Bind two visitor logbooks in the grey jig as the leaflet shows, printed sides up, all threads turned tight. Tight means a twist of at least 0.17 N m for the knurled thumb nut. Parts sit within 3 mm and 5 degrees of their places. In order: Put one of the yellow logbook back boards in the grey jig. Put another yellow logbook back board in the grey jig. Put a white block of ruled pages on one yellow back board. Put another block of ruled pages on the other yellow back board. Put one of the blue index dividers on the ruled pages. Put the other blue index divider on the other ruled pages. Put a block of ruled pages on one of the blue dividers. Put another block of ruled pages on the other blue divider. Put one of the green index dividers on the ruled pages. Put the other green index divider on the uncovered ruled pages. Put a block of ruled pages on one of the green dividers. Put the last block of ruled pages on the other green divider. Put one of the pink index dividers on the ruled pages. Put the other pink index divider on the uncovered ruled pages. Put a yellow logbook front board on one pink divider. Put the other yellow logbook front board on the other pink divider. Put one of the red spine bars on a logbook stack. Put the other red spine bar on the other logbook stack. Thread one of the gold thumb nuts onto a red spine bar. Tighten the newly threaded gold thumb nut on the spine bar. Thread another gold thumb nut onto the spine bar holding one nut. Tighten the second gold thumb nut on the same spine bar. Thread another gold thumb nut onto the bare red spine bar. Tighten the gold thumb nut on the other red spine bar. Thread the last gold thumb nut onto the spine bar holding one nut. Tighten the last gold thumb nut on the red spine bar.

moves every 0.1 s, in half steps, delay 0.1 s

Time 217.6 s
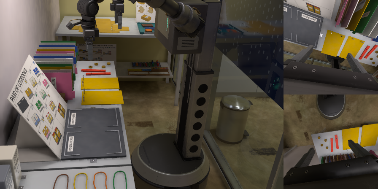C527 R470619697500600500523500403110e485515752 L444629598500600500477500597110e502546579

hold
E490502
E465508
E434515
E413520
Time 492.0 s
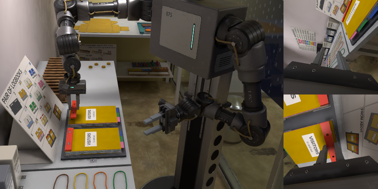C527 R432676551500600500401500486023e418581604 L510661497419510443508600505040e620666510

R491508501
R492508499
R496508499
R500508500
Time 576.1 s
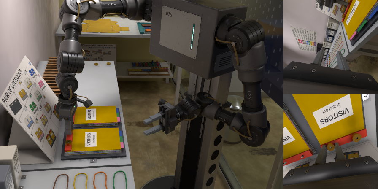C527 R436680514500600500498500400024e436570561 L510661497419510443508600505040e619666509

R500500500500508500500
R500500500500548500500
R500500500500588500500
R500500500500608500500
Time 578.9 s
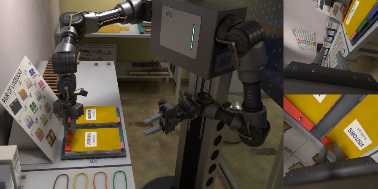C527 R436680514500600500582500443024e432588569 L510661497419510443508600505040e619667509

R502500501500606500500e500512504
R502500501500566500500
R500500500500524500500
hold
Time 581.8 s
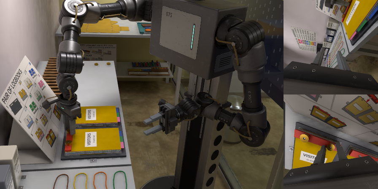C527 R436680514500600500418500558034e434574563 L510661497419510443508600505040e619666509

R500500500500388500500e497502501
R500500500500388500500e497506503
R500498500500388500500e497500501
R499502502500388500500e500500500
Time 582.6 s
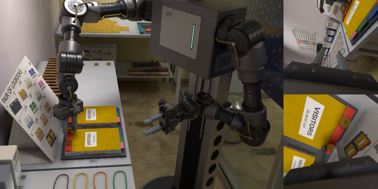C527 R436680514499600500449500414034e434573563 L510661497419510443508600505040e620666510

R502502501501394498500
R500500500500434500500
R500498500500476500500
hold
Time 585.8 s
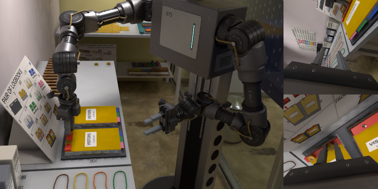C527 R436681514499600500530500596023e432588569 L510661497419510443508600505040e620667510

R500500500500538500500
R500500500500540500500
R501500498500540500500e501496496
R500500500500486500500e500496500
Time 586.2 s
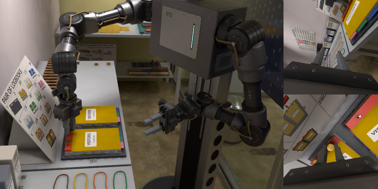C527 R436681514500600500555500584023e432588569 L510661497419510443508600505040e620667510

hold
hold
hold
hold
R500500500500504500500
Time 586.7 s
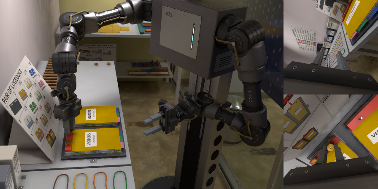C527 R436681514500600500544500590022e432589569 L510661497419510443508600505040e620666510

R500500500500510500500
R500500500500512500500
R500500500500512500500e500494500
R500500500500510500500
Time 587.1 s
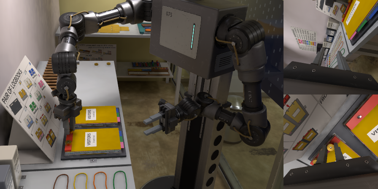C527 R436681514500600500549500587023e432588569 L510661497419510443508600505040e620666510

hold
hold
R500500500500502500518
hold
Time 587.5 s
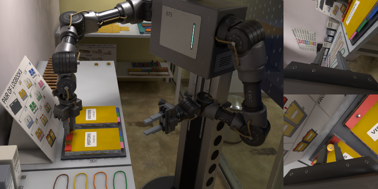C527 R436681514500600500551500586023e432588569 L510661497419510443508600505040e620666510

hold
hold
R500494500
R501464503e494464500
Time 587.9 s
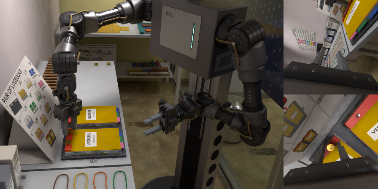C527 R436680514500600500552500586041e432588569 L510661497419510443508600505040e620666510

R499434508500498500500e489426506
R498436532500492500500e479426526
R497458561500486500500e470450555
R494482588500480500500
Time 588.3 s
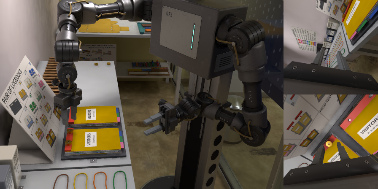C527 R436669521499600500547500588041e427575575 L511661497419510443508600506040e620667510

R490496601501478498500
R492502609501476498500
R494502609501476498500
R494500609502474501500
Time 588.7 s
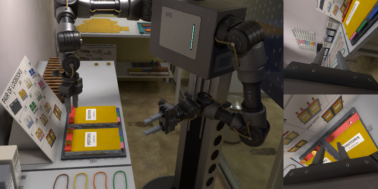C527 R434668543500600500531500595041e420573596 L510661497419510443508600505040e619667510

R494500609502474501500
R495500607501476498500e488488603
R493502607501476498500 Le500496500
R493502607500476500500
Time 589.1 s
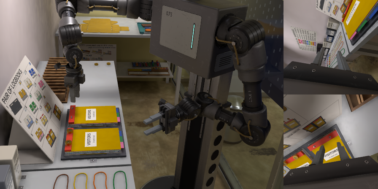C527 R432669569500600500510500599041e417571617 L510661497419510443508600505040e620666510

R494502609502476501500
R495498607500476500500
R495502607501476498500
R495502607501476498500
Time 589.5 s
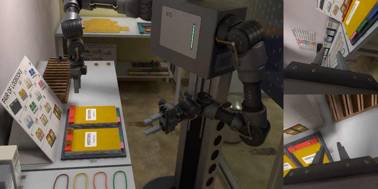C527 R431669589500600500494500600041e421573642 L510661497419510443508600505040e620666510

R497502606500476500500e541504610
R499504607502476501500e547504611
R499504607502476501500e556510610
R498504609500476500500e567514608
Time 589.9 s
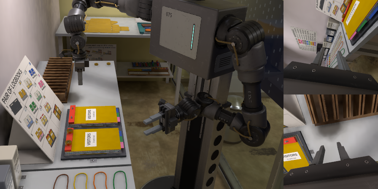C527 R430669612500600500477500597041e431574666 L510661497419510443508600505040e620667510

R501504608500476500500
R501504608500476500500
R501506608502474501500
R503506607502474501500
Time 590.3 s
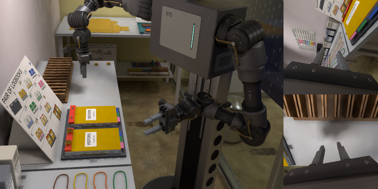C527 R430671635500600500459500591041e448578688 L510661497419510443508600505040e620666510

R505506607500476500500
R505506607500476500500e581496557
R505506607502476501500e572480546
R505506607502476501500e571486538
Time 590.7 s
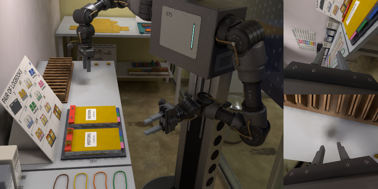C527 R431672658500600500444500583041e466578701 L510661497419510443508600505040e620667510

R504506605500476500500
R506508605500476500500
R505508607502476501500
R507506608502476501500e547492516
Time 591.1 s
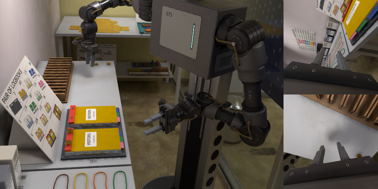C527 R432674681500600500430500572041e479576707 L510661497419510443508600505040e620667510

R506506605500476500500e537496515
R505506607500474500500e528494511
R505508607502474501500e519494507
R506508610502476501500
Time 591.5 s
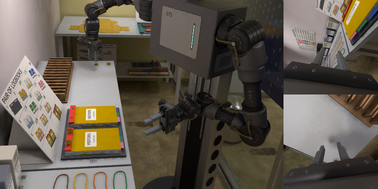C527 R433675707500600500417500556041e486575709 L510661497419510443508600505040e620666510

R506506599500478500500
R503502563502486501500
R500500522502494501500
hold
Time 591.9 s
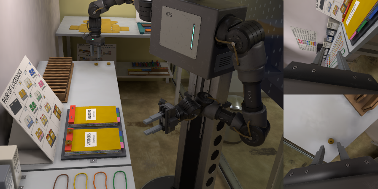C527 R434676718500600500413500548041e485574709 L510661497419510443508600505040e620667510

hold
hold
hold
hold
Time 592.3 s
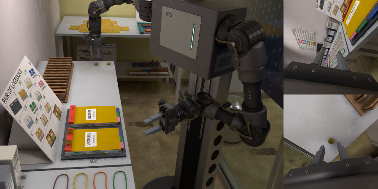C527 R434676718500600500412500548041e485574709 L510661497419510443508600505040e620667510

R501528503500502500500
R502552505500504500500
R502552505
R501540503e493526497
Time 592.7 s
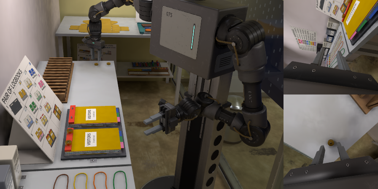C527 R434684719500600500413500550041e482577708 L510661497419510443508600505040e620667510

R502532501e494524498
R501526498499500502500e493514497
R501514498e496506499
hold
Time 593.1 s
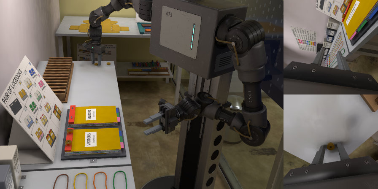C527 R434690719500600500413500550041e481581707 L510661497419510443508600505040e620667510

hold
R502500501
R502500501500500500472
hold
hold
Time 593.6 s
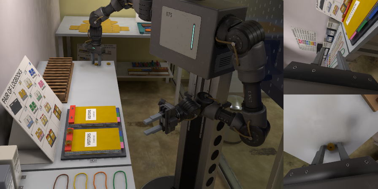C527 R435690719500600500413500550040e481581707 L510661497419510443508600505040e620667510

hold
hold
hold
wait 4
R500484500
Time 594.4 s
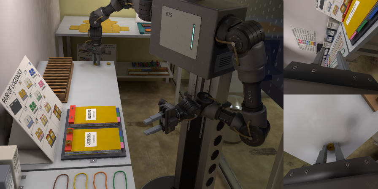C527 R435690719500600500413500550024e481581707 L510661497419510443508600505040e620667510

R499464497
R501440487
R499424474500496500500
R497440447500484500500e518476503
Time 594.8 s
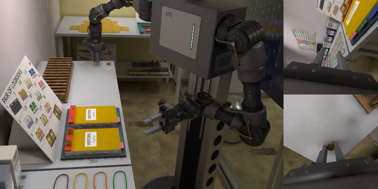C527 R434680717499600500413499550024e486574709 L510661497419510443508600505040e619667510

R495466421501472498500e504488501
R489486401501466498500e488496497
R488492392498466499500e479498494
R492494389498466499500e471502491
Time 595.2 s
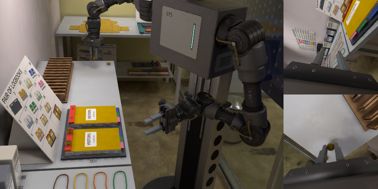C527 R433673697500600500404500528024e484573708 L510661497419510443508600505040e620667510

R494492390498466499500e464506488
R494492390500466500500
R489492391500466500500
R491494391498466499500
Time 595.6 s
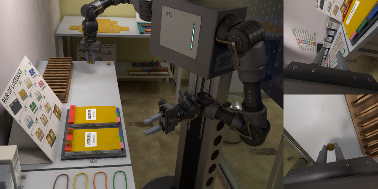C527 R431672677499600501400499507024e475574705 L510661497419510443508600505040e620666510

R491494391498466499500
R493494392500466500500
R493494392500466500500
R494494388500466500500
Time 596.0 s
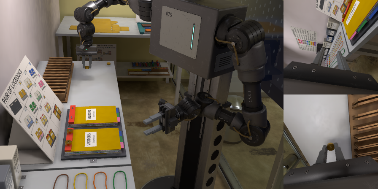C527 R429671651499600500402499478024e459576696 L510661497419510443508600505040e620666510

R494496390500466500500
R495498391501466498500
R495498391499466497500
R497498392498466499500
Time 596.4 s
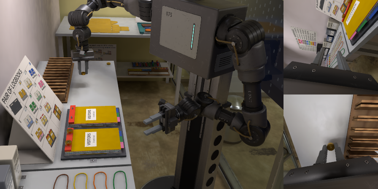C527 R429670630500600500410500457024e442579681 L510661497419510443508600505040e620666510

R500498390500466500500e427508407
R500498390500466500500e431506396
R498498390500464500500e436492389
R501502389500464500500e443482388
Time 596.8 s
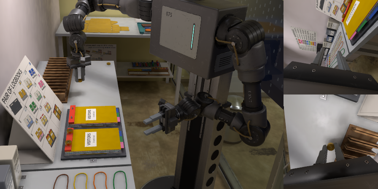C527 R428670607500600500424500435024e427580660 L510661497419510443508600505040e620667510

R502500391499466502500e453480385
R502502391499466502500
R503502389498466499500
R502502391498464499500e477486384
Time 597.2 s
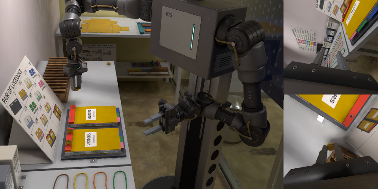C527 R429670580500600500445500416024e419578635 L510661497419510443508600505040e619667510

R502502391500464500500e486480381
R503500389499466502500
R504502392500466500500
R503502394500464500500
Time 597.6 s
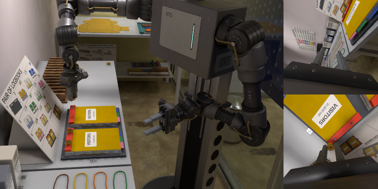C527 R429671560500600500466500406024e418576610 L510661497419510443508600505040e619667510

R503506400498468499500
R501516432497478501500
R500522468499490502500
R499516491
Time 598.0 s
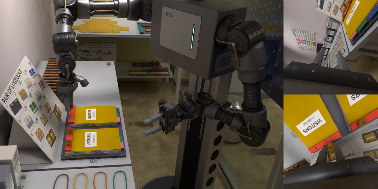C527 R429673542500600500485500401024e420578595 L510661497419510443508600506040e619667510

R500506500
hold
hold
hold
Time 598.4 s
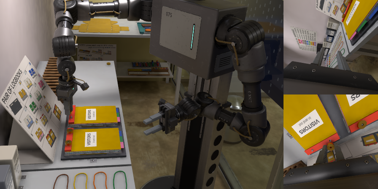C527 R429675542500600500486500401024e420579595 L510661497419510443508600505040e619667510

hold
hold
hold
hold
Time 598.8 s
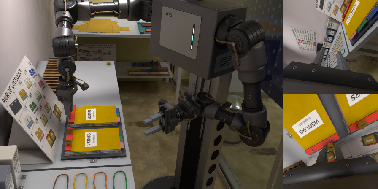C527 R429675542500600500485500401024e420579595 L510661497419510443508600505040e619667510

hold
R503502499500496500500
R505504498500490500500
R507506498500484500500
R509506499500482500500
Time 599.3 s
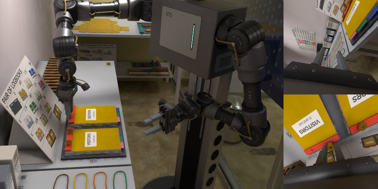C527 R430676541500600500492500400024e420579595 L510661497419510443508600505040e619667510

R509508499500486500500
R507510498500490500500
R505510498501494498500
R501510498
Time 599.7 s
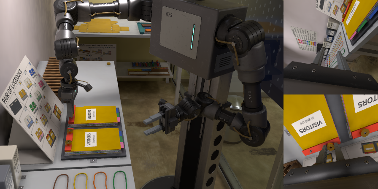C527 R432678541500600500500500400024e421580594 L510661497419510443508600505040e619667510

R500508500500500500500
R500506500
R500504500
R500504500
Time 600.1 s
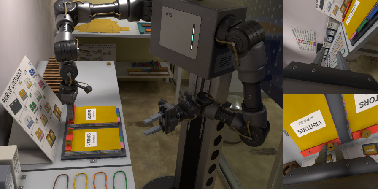C527 R432679541500600500500500400024e421581593 L510661497419510443508600505040e619667510

hold
hold
R499502502
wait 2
R500502500500546500500
R500502500500592500500
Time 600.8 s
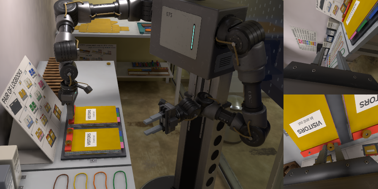C527 R432679541500600500488500401024e421582594 L510661497419510443508600505040e620667510

R500502500500610500500
R500502500500612500500
R500502500500614500500e500514504
R500502500500614500500
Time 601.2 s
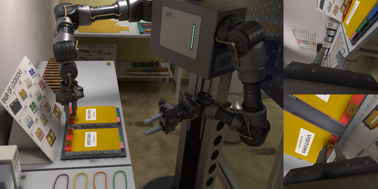C527 R432680541500600500420500441024e421586595 L510661497419510443508600505040e620667510

R500502500500614500500e500498500
R500502500500614500500
R500502500500614500500e500498500
R500502500500610500500e500500500
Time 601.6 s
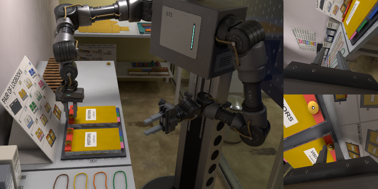C527 R432680541500600500402500520024e421586595 L510661497419510443508600505040e620666510

R500502500500612500500
R500502500500612500500e500498494
R500502500500614500500
R500502500500614500500e501504498
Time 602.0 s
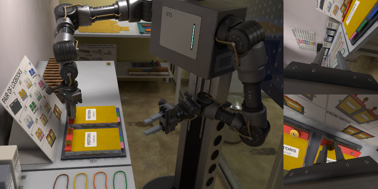C527 R432680541500600500448500586024e421586595 L510661497419510443508600505040e619667510

R500502500500612500500e501498498
R500502500500612500500
R499502502500612500500e500504500
R499502502500614500500e500494496
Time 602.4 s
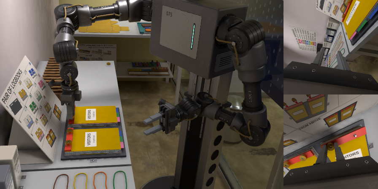C527 R432680541500600500528500596024e421586595 L510661497419510443508600505040e620667510

R500502500500612500500
R500502500500612500500e501502498
R500502500500614500500e501498498
R500502500500614500500
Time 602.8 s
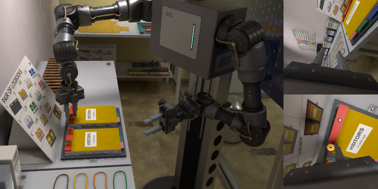C527 R432680541500600500594500535024e421586595 L510661497419510443508600505040e619667510

R500502500500612500500e500500500
R499502502500612500500e499498502
R499502502500612500500
R500502500500612500500e500502500
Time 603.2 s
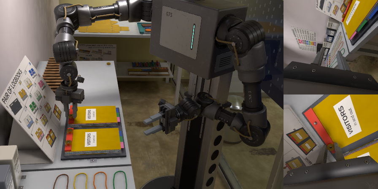C527 R432680541500600500593500464024e421587595 L510661497419510443508600505040e620667510

R500502500500612500500e500498500
R500502500500604500500
R500502500500566500500
R500502500500526500500
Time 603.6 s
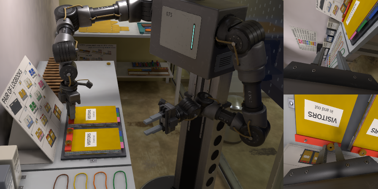C527 R432680541500600500549500413024e421588596 L510661497419510443508600505040e619667510

hold
hold
R500502500500498500510
hold
hold
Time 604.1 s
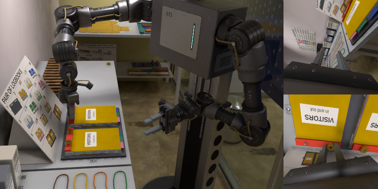C527 R432680541500600500547500412024e421588596 L510661497419510443508600505040e619667510

hold
R500498500500492500500
R502498501500454500500e499484497
R502500501500412500500
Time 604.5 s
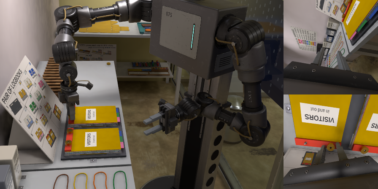C527 R432680541500600500552500415034e421587595 L510661497419510443508600505040e619667510

R500500500500392500500
R500500500500388500500
R501500498500388500500e500478494
R500498500500386500500
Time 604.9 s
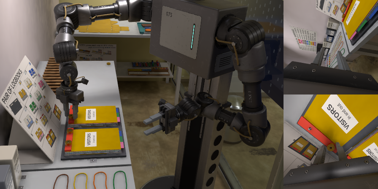C527 R432680541500600500597500476034e421583594 L510661497419510443508600505040e619667510

R500498500500388500500
R500500500500390500500e502474490
R500500500500388500500
R500498500500388500500
